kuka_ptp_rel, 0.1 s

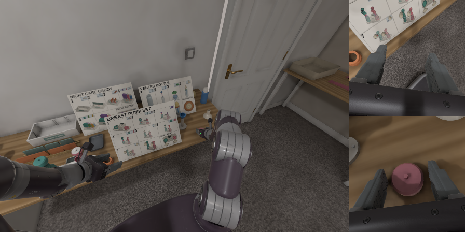R joints 39 49 47 67 141 37 13, 530 -460 23, 76 -13 -63, -17 -99 0, 66. L joints 12 -3 26 136 95 39 30, 374 110 258, 46 -55 -70, -77 -64 -1, 64. Torso joints 759. Base. Camera 17 -32 817, 65 -26 -71, -38 -93 0

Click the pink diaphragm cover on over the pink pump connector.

R: PTP_REL {A1 -0.05, A2 -0.06, A3 -0.01, A4 0.04, A5 0.02, A6 -0.05, A7 0.05}
R: GRIP(26.1)
